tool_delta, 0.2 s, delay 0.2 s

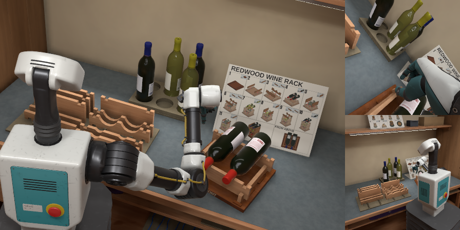R 228 1086 1416, 11 99 8, 0 -8 100, 11, tips 15 28 125, 15 65 125, 6 43 74, -10 40 66, -21 39 59. Base. Camera 1262, 6 61 79, 100 -10 0

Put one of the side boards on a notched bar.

R500501500500500500501i500500501m500500500r499500500l500500500 B500501586
